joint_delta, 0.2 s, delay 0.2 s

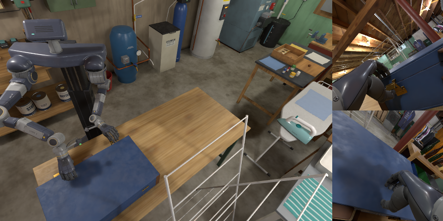R joints 4 81 -110 69 51 -47 67, 570 69 156, 2 1 -100, 94 35 2, 37, tips 12 18 125, 21 71 125, 4 70 126, -12 71 121, -28 73 109. L joints 5 -36 -17 96 -121 -59 128, 343 276 125, 64 50 -58, -41 -42 -81, 46, tips 15 -16 124, 21 -76 126, 4 -77 125, -12 -77 122, -27 -79 109. Torso joints 670. Base. Camera 1073 465 1235, -66 15 -73, 13 99 9

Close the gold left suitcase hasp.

R500487491495472511519484t505511499i500500500m500500500r500500500l500500500 L534493488549543560407485t501496500i500500499m500500500r500500499l500500500 B500500500
